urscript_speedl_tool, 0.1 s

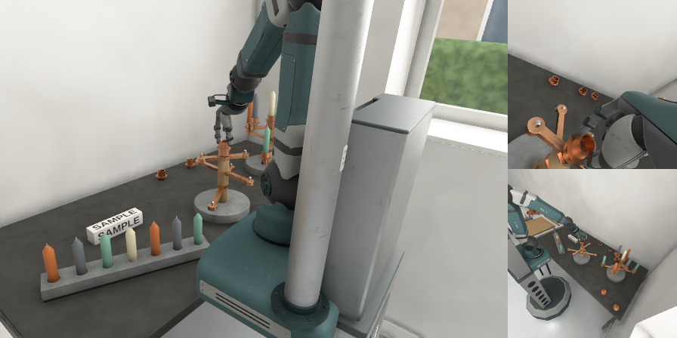R -66 345 986, 0 100 0, -36 0 93, 5, tips 1 32 124, 28 61 126, 7 45 70. Base. Camera 1342, 3 40 92, 100 -7 0

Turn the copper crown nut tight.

speedl(in_tool([0.000, 0.000, 0.000, 0.00, 0.00, 0.00]), a=5)
rq_move(255)
set_thumb([0.018, -0.004, -0.004])
set_index([-0.020, 0.007, -0.003])
set_middle([0.000, 0.000, 0.000])
set_base([0.000, 0.000, 0.00])
